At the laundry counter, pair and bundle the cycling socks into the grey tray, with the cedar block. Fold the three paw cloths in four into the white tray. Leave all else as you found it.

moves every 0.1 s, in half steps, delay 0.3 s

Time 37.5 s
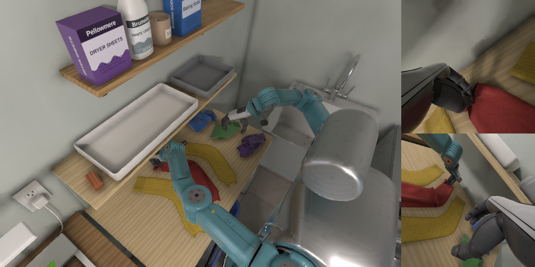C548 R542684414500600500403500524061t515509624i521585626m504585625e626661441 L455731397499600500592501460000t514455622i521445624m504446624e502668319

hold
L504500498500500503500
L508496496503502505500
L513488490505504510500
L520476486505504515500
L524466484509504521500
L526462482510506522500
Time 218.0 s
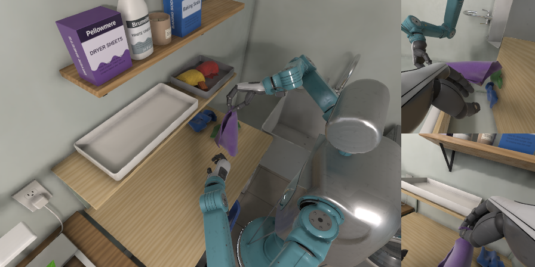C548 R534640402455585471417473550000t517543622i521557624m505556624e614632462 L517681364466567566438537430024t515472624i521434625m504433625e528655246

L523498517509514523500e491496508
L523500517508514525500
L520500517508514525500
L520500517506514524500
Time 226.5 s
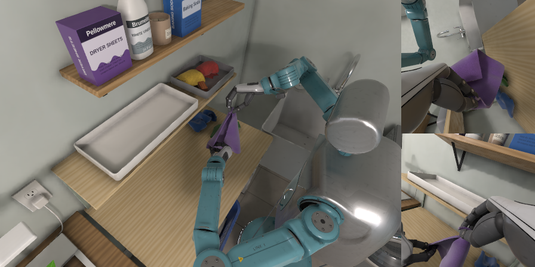C548 R535644404460587473411470535000t517543622i521557624m505556624e617635464 L519685388459549577415509449000t514464626i523452625m504450625e512654270

R500514506508490499500 L487490481487490484500
R500514506507488501500 L487488481487490484500
R499514504506488500500 L486488480487488484500
R500514503507488498500 L487488481488488487500
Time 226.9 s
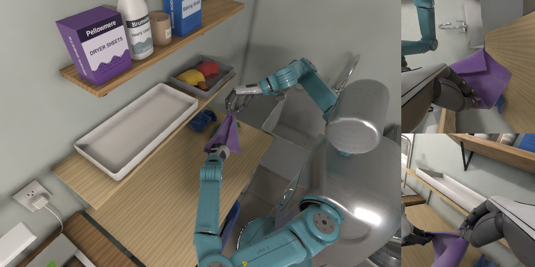C548 R535647405463589474408469526000t517543622i521557624m505556624e618637465 L516683384459560568420513441000t514464626i523452625m504450625e514651267

R500514503508488499500 L487488481488488487500
R499514504508488499500 L487486481487490484500
R499516504508488499500 L487486481487490484500e504482495
R497516503508490499500 L487486484487488484500
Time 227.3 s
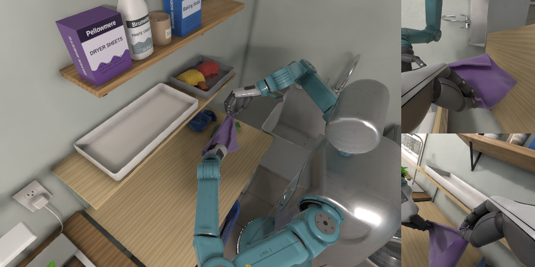C548 R535651406466591476406469516000t517543622i521557624m505556624e619640466 L513680379461571559427515433000t514464626i523453625m504449626e515649265

R497516503508490499500 L487486484486488486500
R497516503507488498500 L487486484488488487500
R497518503507490498500 L487486484489488485500
R496518502508490499500 L487486484487488484500
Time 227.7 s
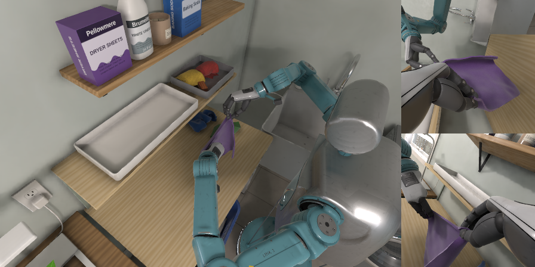C548 R535655406468592478405469506000t516543622i521557624m505557625e620642467 L511677375466580549435517426000t514464626i523453625m504449626e515646264

R497518500507488501500 L487484484487490484500
R497518500508488499500 L489484485488490487500
R496520502508490499500 L489484485488488487500
R494520500508490499500 L489484485487488484500
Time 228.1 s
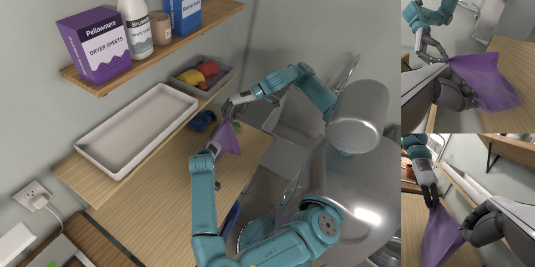C548 R534659406471594481405469495000t516543622i521557624m505559625e620644467 L509675372471588539443517420000t514464626i523453625m504448626e516643265

R494520500507490498500 L488484487487488484500
R496520499507490498500 L489484488488488487500
R497518500507492498500 L491486489491490489500
R499514502506494500500 L492488491492492491500
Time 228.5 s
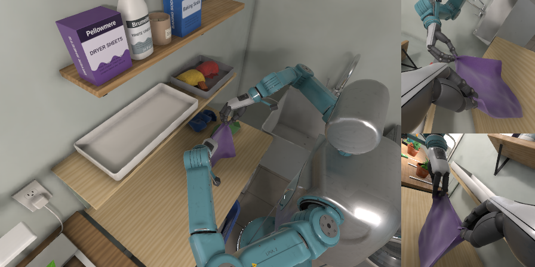C548 R533663405472595483406470485000t515543622i521556624m505560626e619646467 L507671368479594528451515414000t513463625i523453625m504447627e515641266

R497512503506496500500 L494490492494494492500
R497510503504498498500 L494492495495494493500
L494496495
R500504503501500498500 L495498496
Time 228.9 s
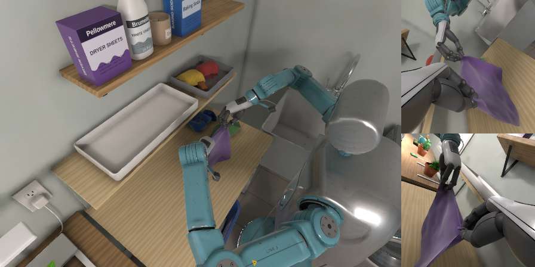C548 R532667405474595485407471477001t515543622i521556624m505561626e618647467 L506668366485597520458512410000t513463625i523453625m504446627e515639268

hold
hold
hold
hold
